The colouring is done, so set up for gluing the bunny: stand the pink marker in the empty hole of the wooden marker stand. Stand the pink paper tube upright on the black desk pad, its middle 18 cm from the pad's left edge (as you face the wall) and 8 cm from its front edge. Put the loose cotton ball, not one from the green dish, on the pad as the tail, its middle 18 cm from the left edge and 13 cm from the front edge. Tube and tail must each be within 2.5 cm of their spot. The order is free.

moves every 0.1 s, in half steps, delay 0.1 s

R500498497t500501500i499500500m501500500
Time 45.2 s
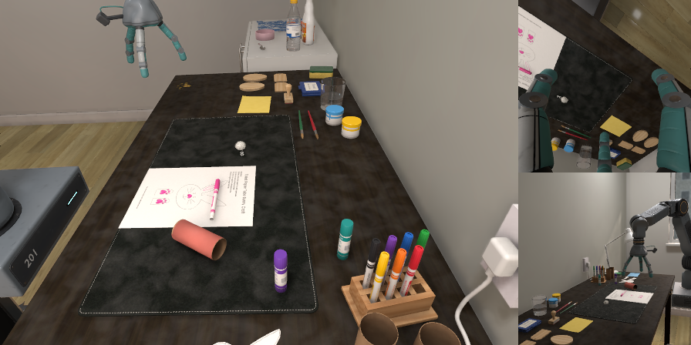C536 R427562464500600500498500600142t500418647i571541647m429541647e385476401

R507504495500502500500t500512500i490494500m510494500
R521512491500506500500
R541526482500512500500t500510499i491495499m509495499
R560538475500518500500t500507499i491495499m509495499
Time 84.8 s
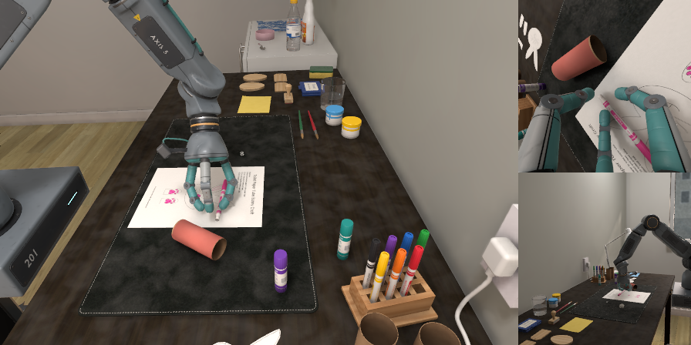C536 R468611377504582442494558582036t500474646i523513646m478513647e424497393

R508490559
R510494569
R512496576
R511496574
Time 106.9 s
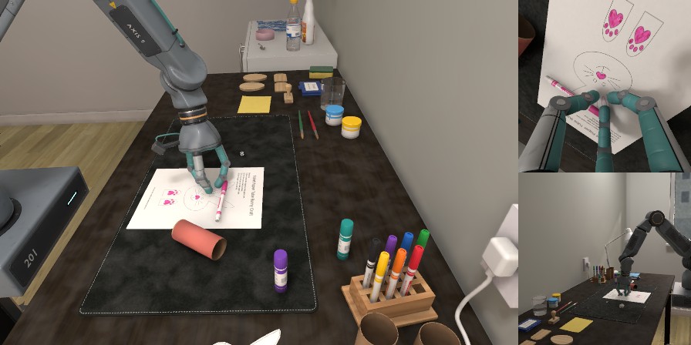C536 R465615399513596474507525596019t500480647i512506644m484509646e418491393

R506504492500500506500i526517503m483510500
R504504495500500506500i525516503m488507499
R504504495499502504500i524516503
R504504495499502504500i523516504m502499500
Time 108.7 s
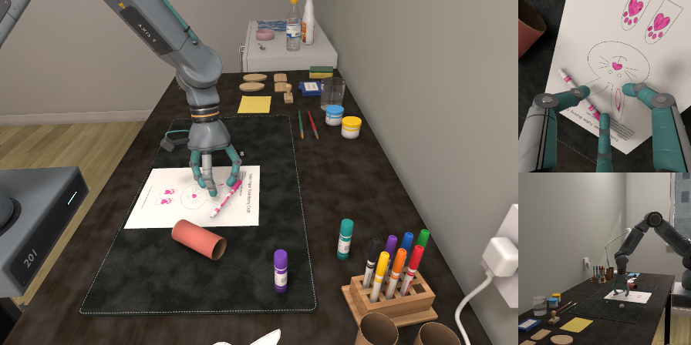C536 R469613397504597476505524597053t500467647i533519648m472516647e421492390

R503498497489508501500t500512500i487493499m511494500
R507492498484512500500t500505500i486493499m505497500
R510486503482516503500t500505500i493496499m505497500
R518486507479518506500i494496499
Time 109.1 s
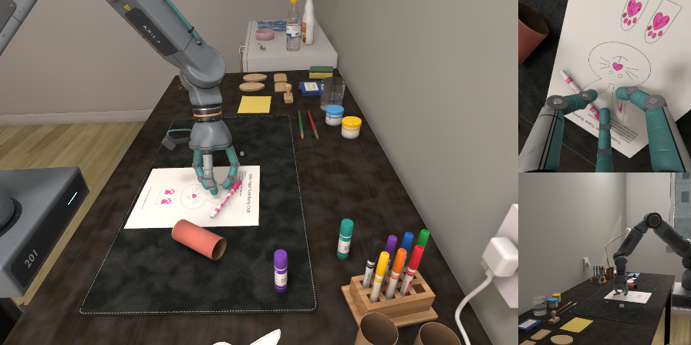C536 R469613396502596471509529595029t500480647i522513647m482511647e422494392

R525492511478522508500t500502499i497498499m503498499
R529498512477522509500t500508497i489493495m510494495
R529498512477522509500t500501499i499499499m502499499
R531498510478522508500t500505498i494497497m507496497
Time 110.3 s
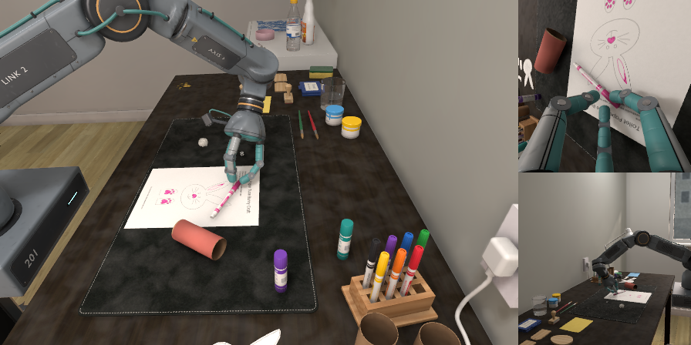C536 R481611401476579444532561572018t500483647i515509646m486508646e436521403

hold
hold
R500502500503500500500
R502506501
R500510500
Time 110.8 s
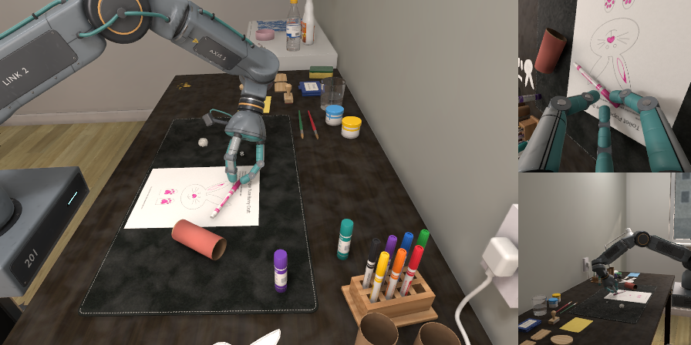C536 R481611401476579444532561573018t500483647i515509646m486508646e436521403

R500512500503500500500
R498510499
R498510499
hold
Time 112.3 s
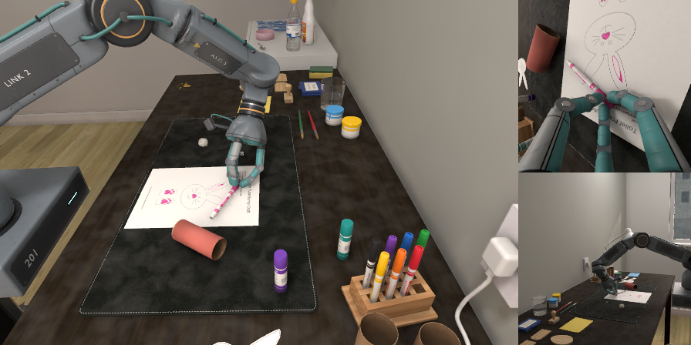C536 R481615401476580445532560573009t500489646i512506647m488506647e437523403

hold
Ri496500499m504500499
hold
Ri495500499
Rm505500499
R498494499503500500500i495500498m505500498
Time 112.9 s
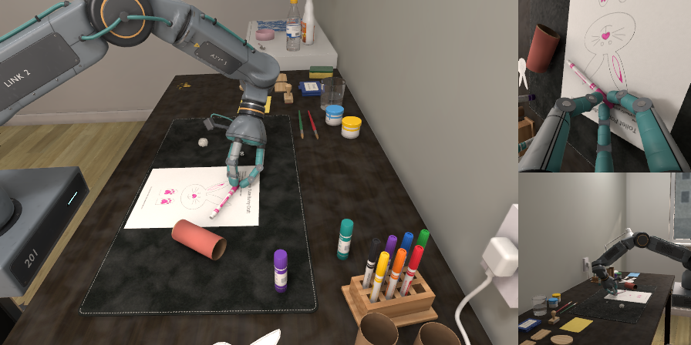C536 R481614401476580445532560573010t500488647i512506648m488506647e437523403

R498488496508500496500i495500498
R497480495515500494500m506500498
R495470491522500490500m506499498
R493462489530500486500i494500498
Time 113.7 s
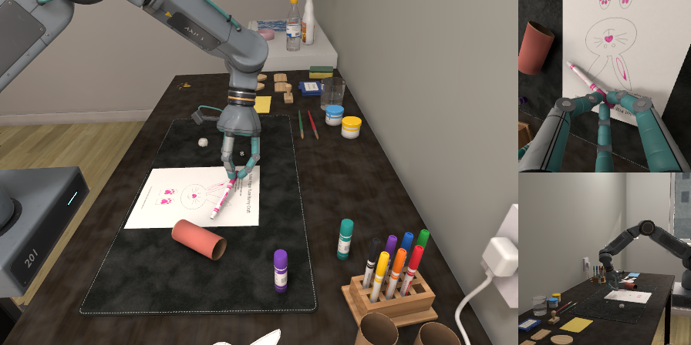C536 R480605399487595471538532587009t500488647i511506646m489507647e428501391

R488456474540500484500i494500498m507498497
R488456471540500484500m507498496
R486456470541500482500
R484456466541500482500
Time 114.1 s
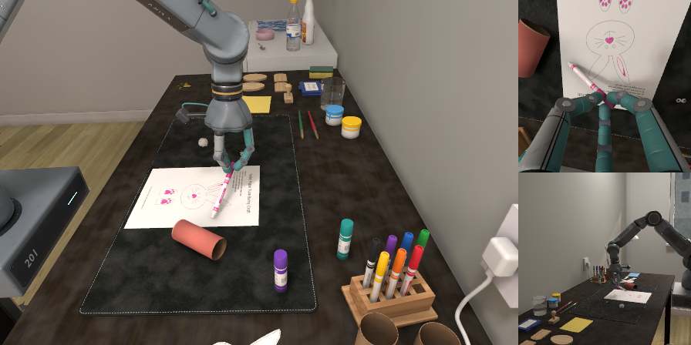C536 R478599395496600491540509591009t500488647i511506647m489507647e422491382

R483452465541500482500
R485450464538500482500m508497497
R487448466534500484500
R489452470527500486500i493500498
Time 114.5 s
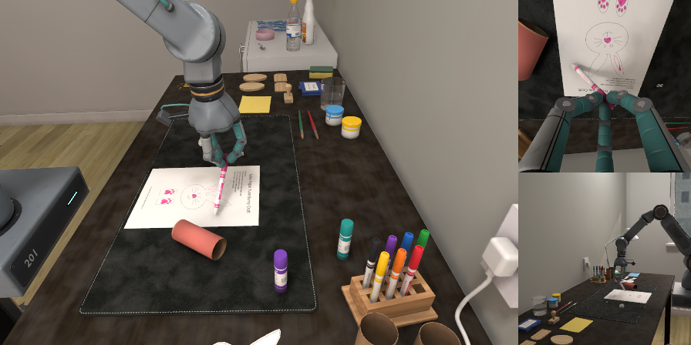C536 R476591390507599516540483590009t500488647i511506647m489506647e412480371

R490462478522500490500m508497496
R493474486515500494500
hold
Ri493501497
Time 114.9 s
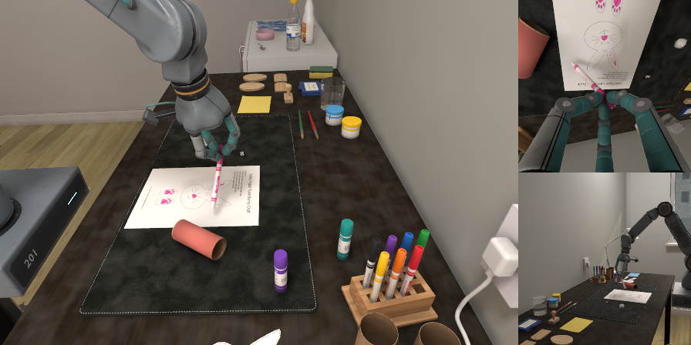C536 R475584387513595528538470587008t500488647i511506647m489506647e406476364

R498498499
hold
hold
R507492485501504498500m509498495
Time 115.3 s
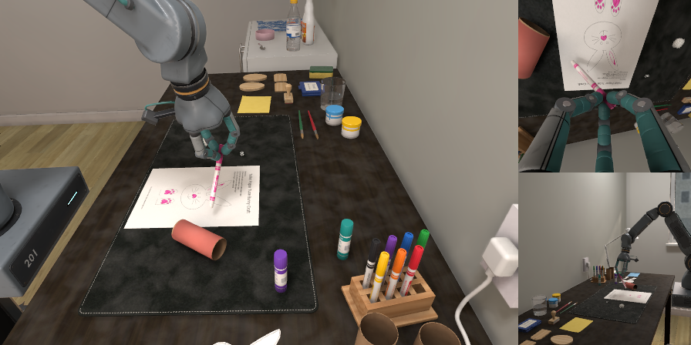C536 R475584387512595528538469587008t500488647i511506647m489506647e405476364

R520482470505506497500i492501497
R536468444508510494500
R550458425511514493500
R560450410512518492500i492500497
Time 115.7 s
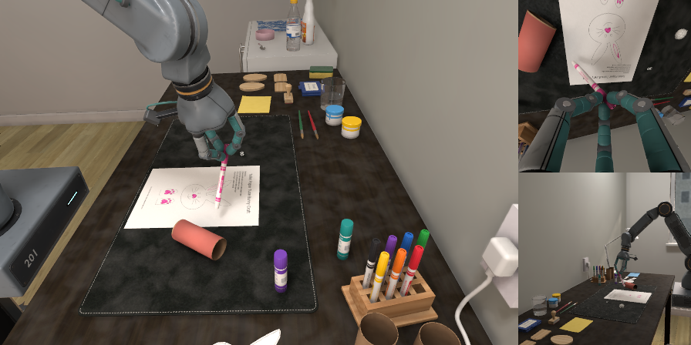C536 R479581381516594531541465584008t500488647i511506647m489505646e405476361

R567448402513520490500m509499496
R569448399515520489500
R569450396515520489500
R571452393515522489500
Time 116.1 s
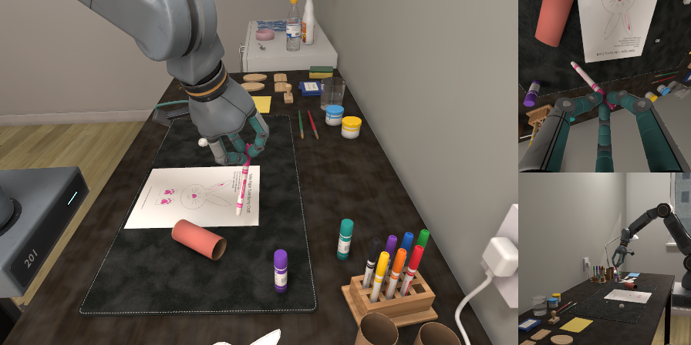C536 R491572364525590536548456576008t500488647i511506647m490506646e407477353

R571456393516522487500
R571460393514524486500
R573464391514524486500
R573470391514524483500i491500497
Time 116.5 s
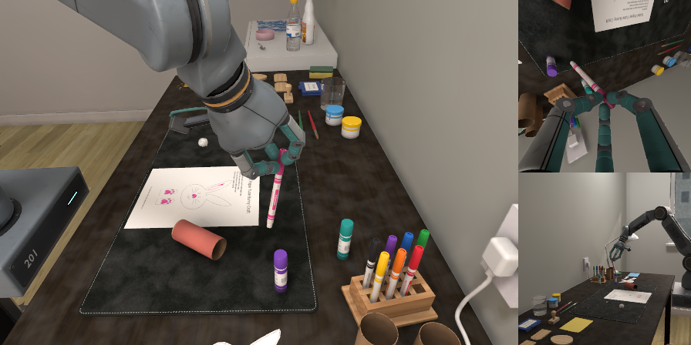C536 R506563343538583540555445563008t500488647i511506647m490506646e413482341

R574476390514524483500
R574484390514526480500
R576490391514526480500i491499496
R579496396514526480500
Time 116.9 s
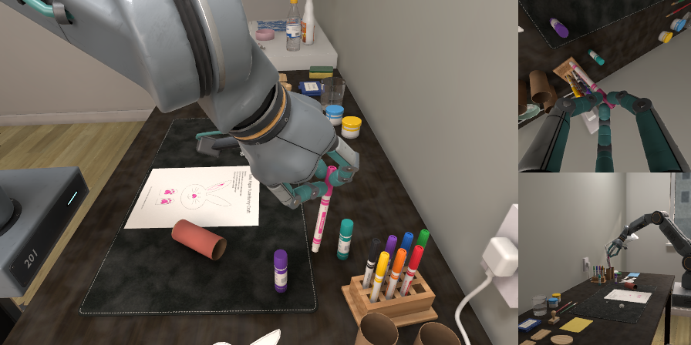C536 R518560326550576541557436551008t500488647i511506647m490506646e417488333

R584502406513524482500m509498497
R593512429510516485500
R598524457506510490500
R599534491504502493500m510498496
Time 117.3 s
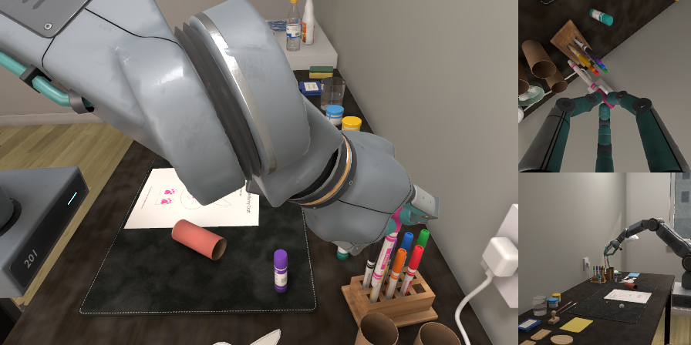C536 R536562310562568540556427538008t500488647i510506646m489506647e429505322

R590542518503498497500
R571546536501496498500m510498495
R553546542498496499500
R535540542500496497500
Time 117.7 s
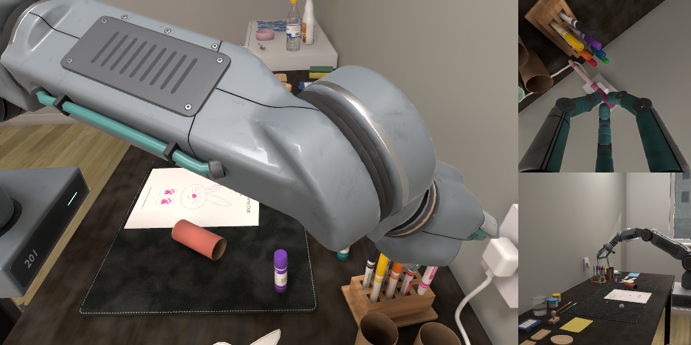C536 R548569314562567541555426539008t500488647i510506646m489506647e438519321

R522532536
R512518523
Rm510498495
hold
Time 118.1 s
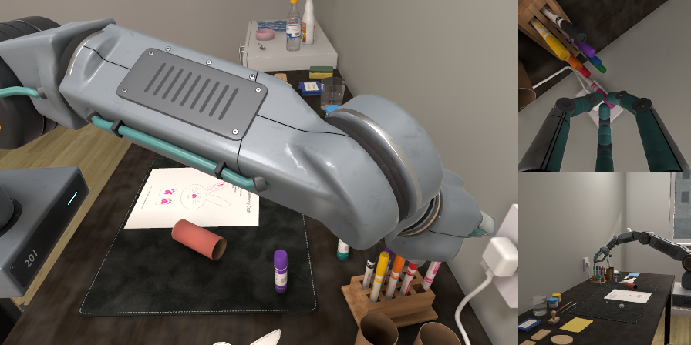C536 R553574319562566542553425539008t500488647i510506646m490506647e442525324

R497498500i491500497
hold
hold
Rm510498495
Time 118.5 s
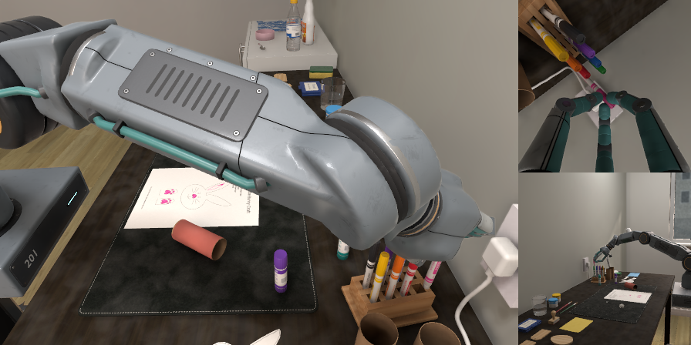C536 R553574320562566542553425539008t500488647i510506647m490506647e442525324

Ri491500496
hold
hold
hold
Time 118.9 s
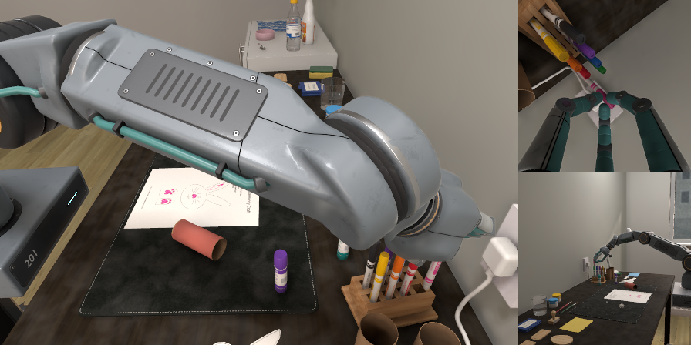C536 R553574319562566542553425539008t500488647i510506647m490506647e442525324

Rm510498494
R499498502
hold
R497496503
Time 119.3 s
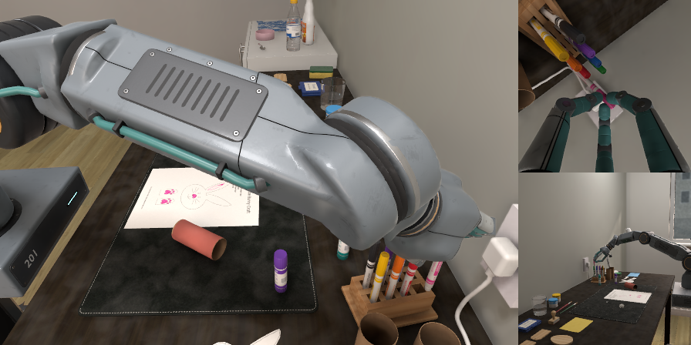C536 R553574320562566542553425539008t500488647i510506647m490506646e442525324

hold
R497496500
Rm510498496
hold
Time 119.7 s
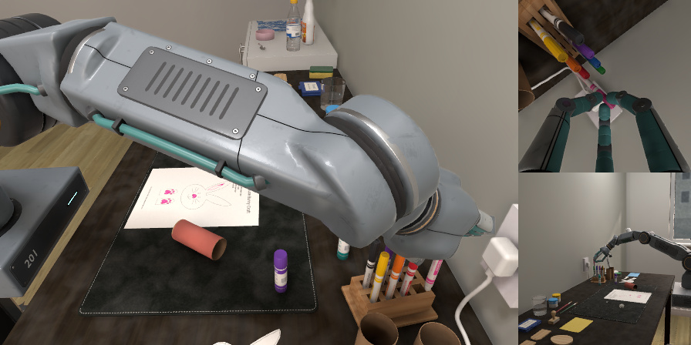C536 R553574320562566542553425539008t500488647i510506647m490506646e442524324

R497502500503498500500i491501497
R496506502506498500500
R496510502508498499500
R496510502510498501500m511498495
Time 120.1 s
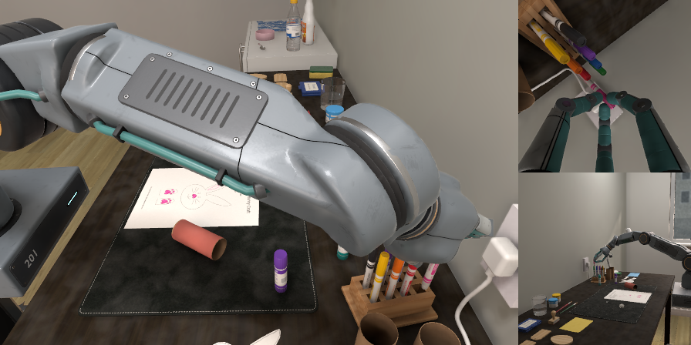C536 R552575320562565544553424538008t500488647i510506647m489506647e442525324

R496510502510498501500i492500496
R497508503508498499500
R497504503
hold
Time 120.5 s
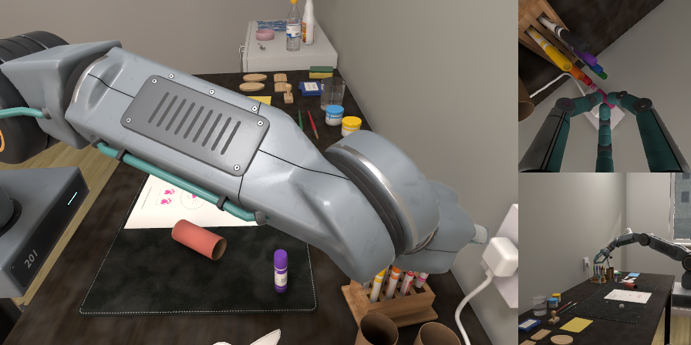C536 R552577320561563548553422535008t500488647i510506646m490506647e442528322

hold
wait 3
R500500497
R501504493i491499497
R501510493
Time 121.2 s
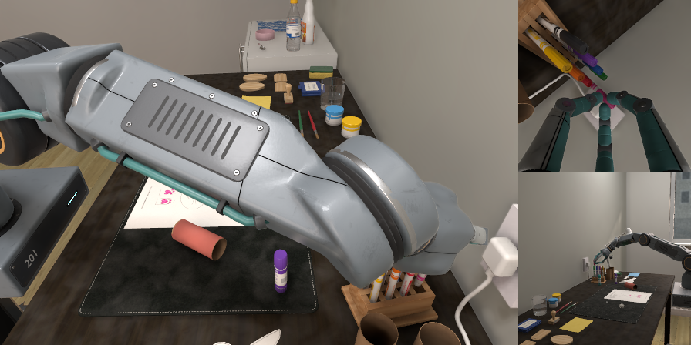C536 R552577320561563548552422534008t500488647i510506646m490506646e442528322

R501514496m511497496
R498516499
R498514499
R498508499m511497495
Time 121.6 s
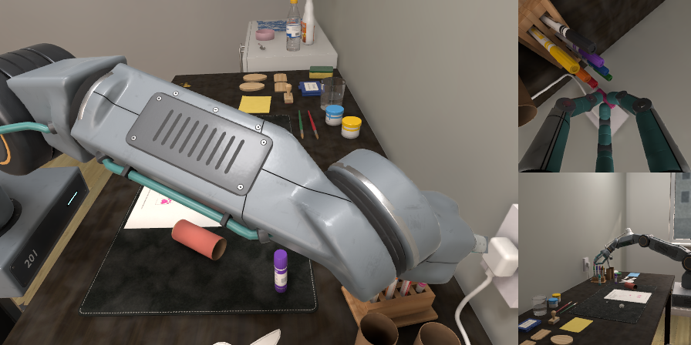C536 R552580319561563548552422534008t500488647i510506647m490506647e443530321

hold
hold
Rm510497494
Ri491499496
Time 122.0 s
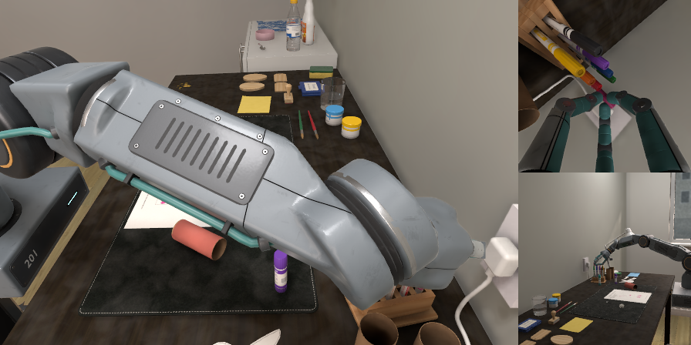C536 R552581319561563548552422534008t500488647i511506647m490506647e443531321

R499498502
hold
Ri490499496
hold
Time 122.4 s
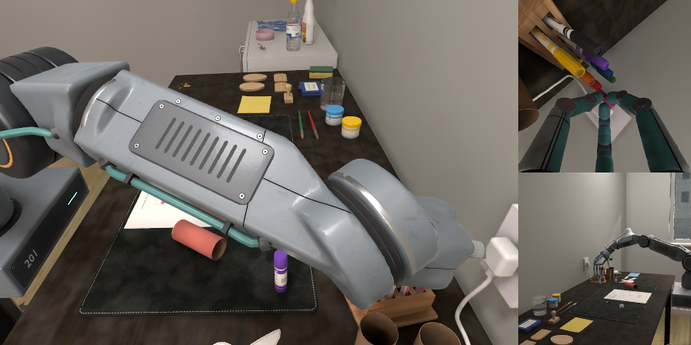C536 R552581319561563548552422534007t500488647i511506647m490505646e443531321

Rm510498495
R499500502
R499506502m509499495
R499512504499500502500
R499516502i490500496
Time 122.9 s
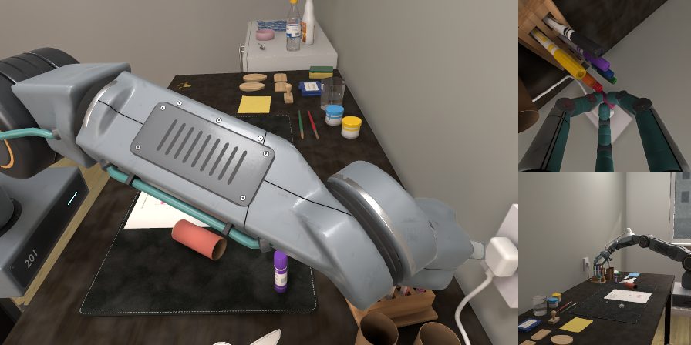C536 R553582319561563548553422534007t500488647i510506647m490505646e443531321

R499516502
R499516502498500499500m510499496
R499514502
R499514502
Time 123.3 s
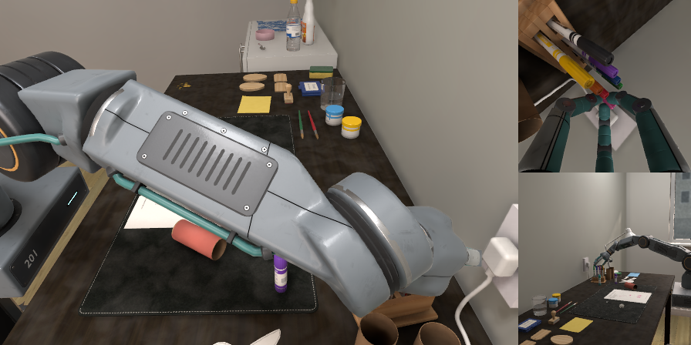C536 R553585320561563548553423535008t500488647i510506647m489506646e443532321

R497510500
hold
hold
hold
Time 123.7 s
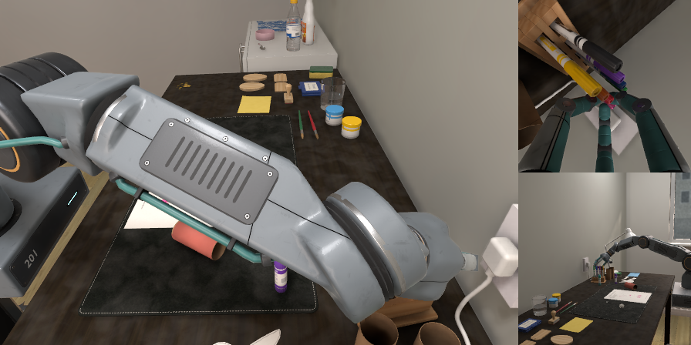C536 R553587320561563548553423535008t500488647i510506647m489506647e444532321

Rt500495500i496502496m506501496
Ri497503496m505501496
Ri498503496m504502496
Rt500498500m503501498
Ri498502499m502500498
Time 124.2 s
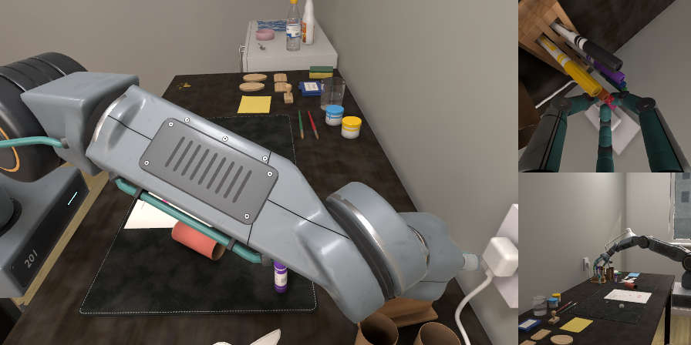C536 R553587320561563548553423535013t500484647i511508644m489508645e444532321

Ri499501500m502500499
Rm501500499
Ri500501501
Ri500500501m500499500
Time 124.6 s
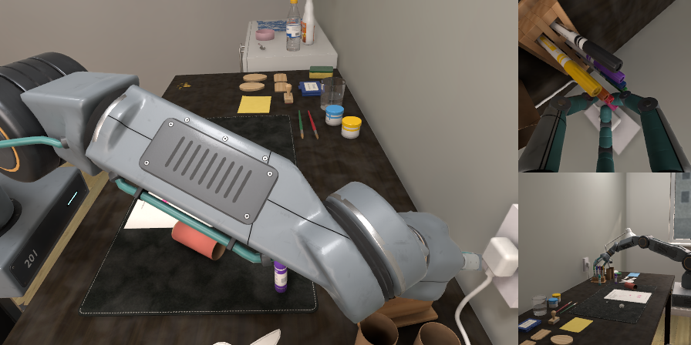C536 R553587320561563548553423535015t500483647i512509644m489509645e444532321

Ri500500501m500499501
Ri500499501m499499501
Ri501499501m498500501
Ri502499501m498500501
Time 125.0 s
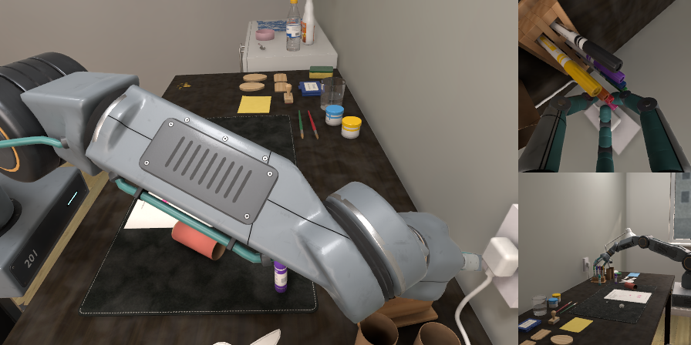C536 R553587320561563548553423535016t500483647i513509646m488508646e444532321

Rm498500501
hold
hold
Rt500497500i503502500m497502500
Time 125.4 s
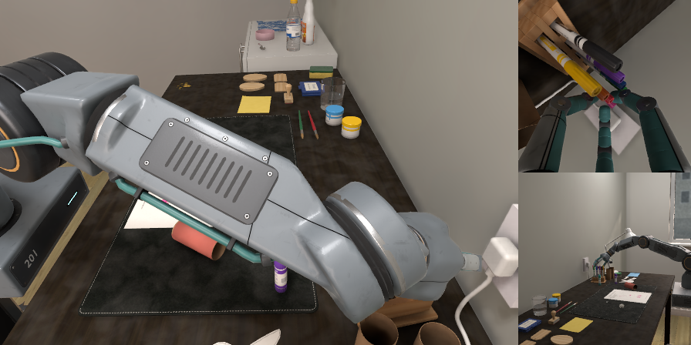C536 R553587320561563548553423535018t500483647i514508647m486508646e444532321

hold
hold
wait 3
R500494500
R500482500
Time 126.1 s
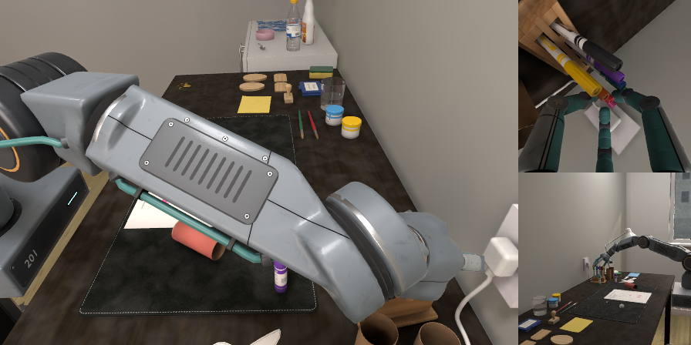C536 R553587320561563548553423535024t500480647i517510647m483510646e444532321

R496470499
R493458496
R483450489
R473444480
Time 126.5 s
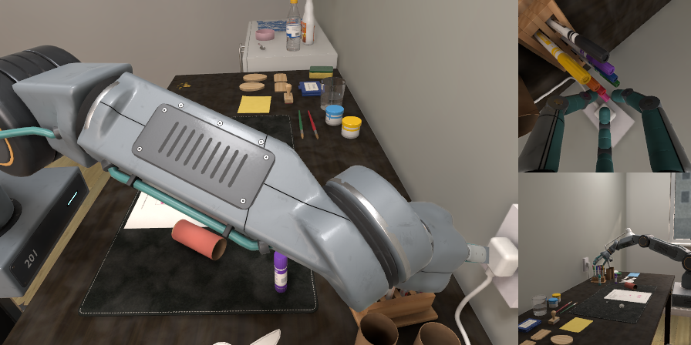C536 R552581319561563548553423535024t500480647i517510647m483510646e442530321

R464444475
R465450476
R474464481
hold
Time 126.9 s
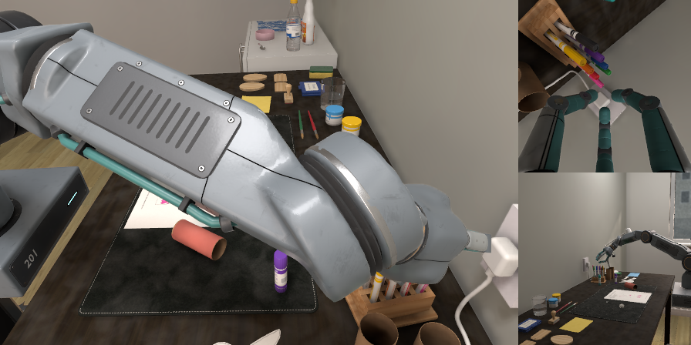C536 R547574315561563548553423535024t500480647i517510647m483510646e439523320

hold
hold
R488498505498504506500t500497500i503501500m497502500
R474498512497508510500t500485500i513507500m487508500
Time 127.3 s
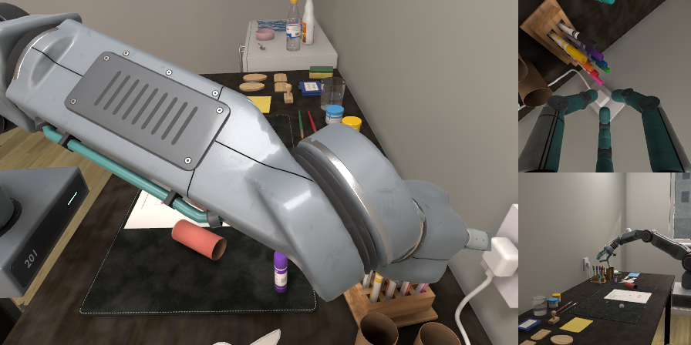C536 R546572314561564547553423535025t500479647i518511647m482510646e438520320

R457498524492512516500t500479500i519510500m481511500
R443500531488516524500
R432502537486520530500m491505500
R428504539485524534500
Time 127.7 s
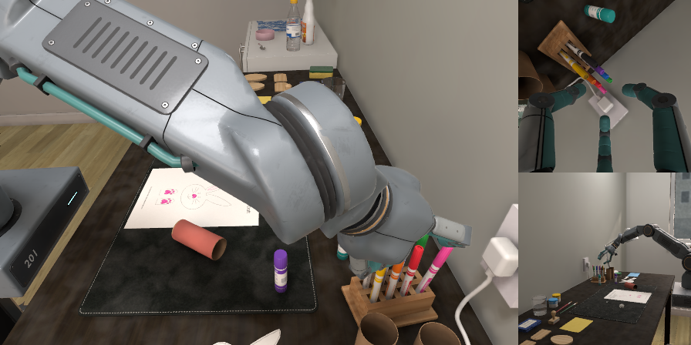C536 R537573319556574538566433534066t500459647i535520647m465521647e432507326

R427506538486524535500i501501500
R429508537488524537500
R431510536489524538500
R435510534491524539500
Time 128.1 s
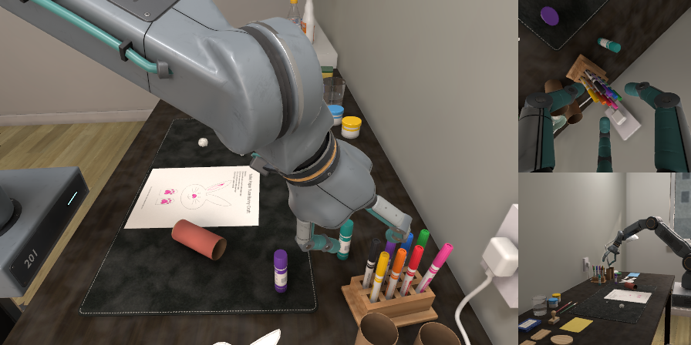C536 R524575325544587524583451527067t500458647i536521647m464521647e426496335

R438512534492522540500
R439514532493522539500
R440514531495524540500
R440514531495524540500
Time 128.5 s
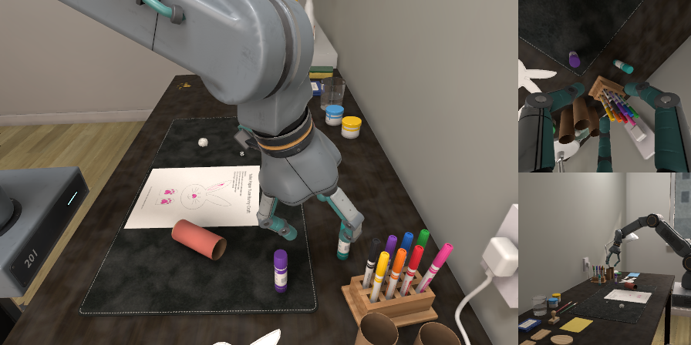C536 R514578330527595516594470518067t500458647i536521647m464521647e425493339

R444516529496524539500
R446518528498522540500
R447518526501522540500
R450520526501524540500
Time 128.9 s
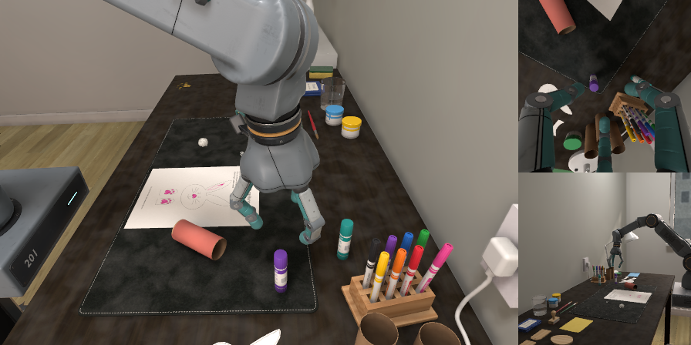C536 R504581335506599512600493504068t500458647i536521647m464521647e427493344

R451520527501524540500
R453522525502524538500
R454522524503522539500
R455522522505522538500
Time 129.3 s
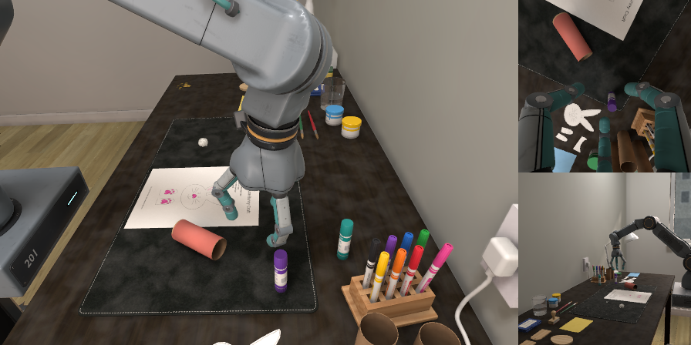C536 R495585339485598513598516490068t500458647i536521647m464521647e431497345

R456524521506524539500
R458524519506524539500
R458524519506524539500
R458524519508524538500
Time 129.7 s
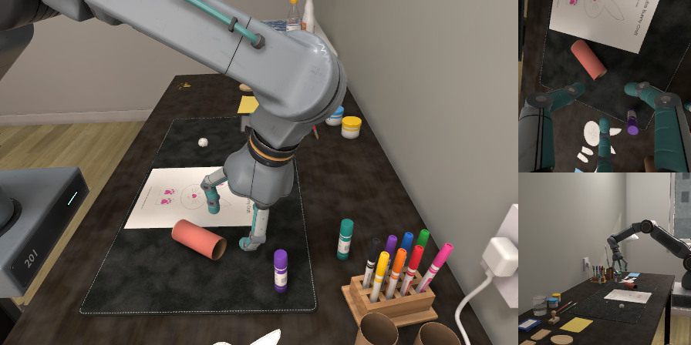C536 R486590343463590521588542476068t500458647i536521647m464521647e437505344

R458524519508524538500
R459526518506524536500
R462524518506522536500
R465522517507520532500
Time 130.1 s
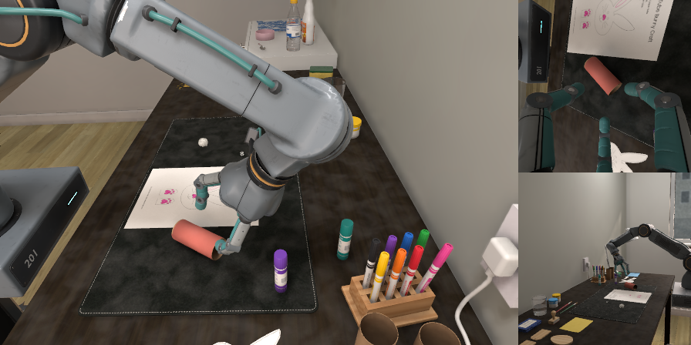C536 R478594347447579531572561466068t500458647i536521647m464521647e441512342

R471516512505516525500
R479512509503510518500
R488506505502506510500
R493502502
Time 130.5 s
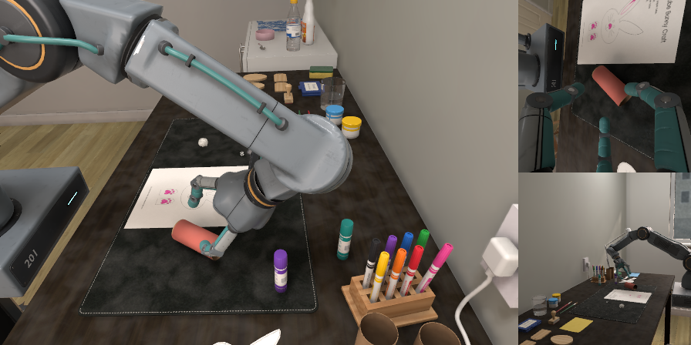C536 R474596349441572537561570463068t500458647i536521647m464521647e443515341

hold
hold
hold
R492508504
R486522507500502500500
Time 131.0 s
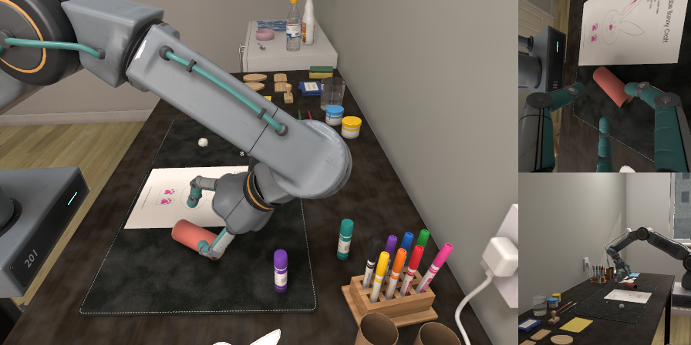C536 R474596349440571538560571463068t500458647i536521647m464521647e443516341

R478536510500504500500
R476544514
R474546515
R474542515500502500500
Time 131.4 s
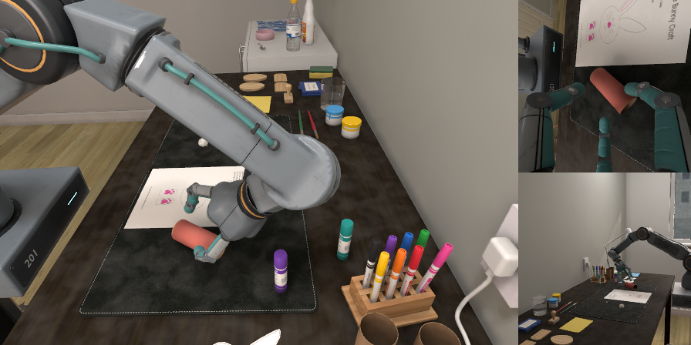C536 R470603351441571539560571462068t500458647i536521647m464521647e443516341

R478536513
R484528510
R489516507
hold
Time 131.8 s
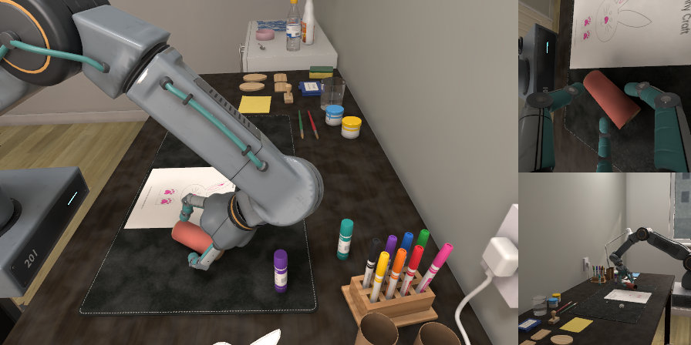C536 R467609353441571539559571461068t500458647i536521647m464521647e443517342

R497500500
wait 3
R498500499t500506500i495498500m504497500
hold
Rt500506500i496497500m504497500
